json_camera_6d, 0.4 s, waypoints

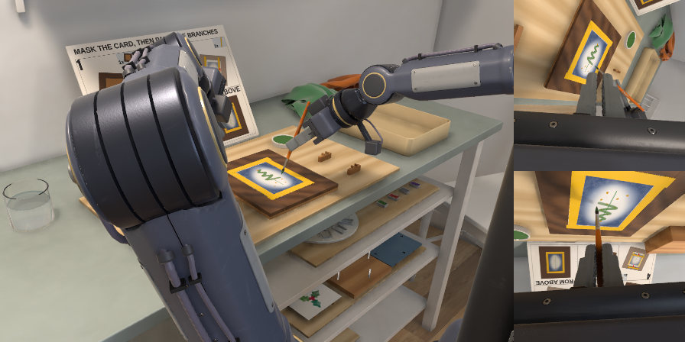R 76 -56 987, -64 42 65, -53 38 -76, 7. L -66 -74 834, 21 27 94, 22 -95 22, 6. Base. Camera 506, 3 -89 -45
{"right": {"position": [0.076, -0.056, 0.987], "rotation": [0.560, 0.828, 0.021, -0.526, 0.375, -0.763], "gripper": 0.007}, "left": {"position": [-0.066, -0.074, 0.834], "rotation": [-0.953, -0.158, 0.260, 0.218, -0.951, 0.221], "gripper": 0.006}, "base": [0.000, 0.000, 0.000]}

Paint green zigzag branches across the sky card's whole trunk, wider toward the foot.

{"right": {"position": [0.076, -0.052, 0.987], "rotation": [0.562, 0.827, 0.013, -0.530, 0.372, -0.762], "gripper": 0.000}, "left": {"position": [-0.066, -0.074, 0.834], "rotation": [-0.948, -0.163, 0.272, 0.227, -0.948, 0.223], "gripper": 0.008}, "base": [0.000, 0.000, -0.001]}
